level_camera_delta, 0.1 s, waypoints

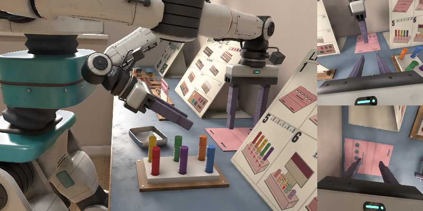R 251 248 683, 0 100 0, -99 0 -15, 70. L 77 229 640, 85 51 13, 16 0 -99, 45. Base. Camera 293, 1 29 96, 100 -4 0

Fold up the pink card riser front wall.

R500501500500499500500 L500500500500500500500 B500500500
